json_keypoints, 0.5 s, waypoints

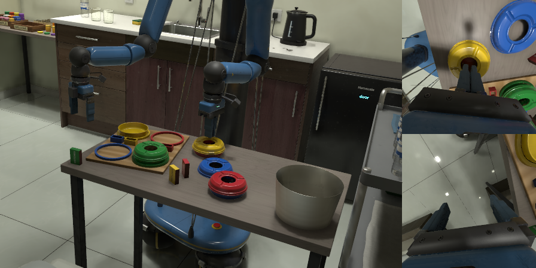R 539 -214 67, 0 0 -100, 0 100 0, 94. L 322 245 77, 0 0 -100, 100 8 0, 7. Base. Camera 1424 1099 653, -72 -58 -38, -65 76 7
{"right": {"points": [539.5, -214.2, 186.9, 539.4, -271.2, 66.9, 539.4, -157.2, 66.9]}, "left": {"points": [322.3, 244.7, 197.3, 335.6, 245.9, 77.3, 309.1, 243.8, 77.3]}, "base": [0.0, 0.0, 0.000]}

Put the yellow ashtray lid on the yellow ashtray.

{"right": {"points": [539.3, -214.4, 187.2, 539.3, -271.4, 67.2, 539.3, -157.4, 67.1]}, "left": {"points": [323.5, 244.5, 164.6, 337.5, 246.1, 44.6, 309.3, 243.9, 44.6]}, "base": [0.0, -0.1, 0.000]}
